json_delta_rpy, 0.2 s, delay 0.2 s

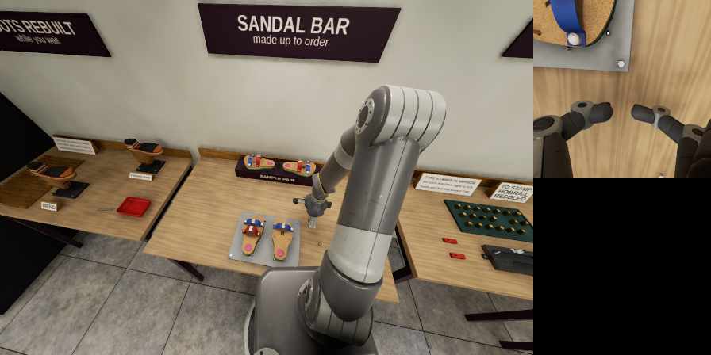R 439 -69 894, 0 0 -100, 98 -18 0, 24, tips 0 -25 157, 30 124 157, 0 22 160, -30 125 157. Base. Camera 17 156 1702, 65 -1 -76, -1 -100 0

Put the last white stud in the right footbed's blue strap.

{"arm": {"position": {"x": 9.2, "y": -44.2, "z": 0.4}}}
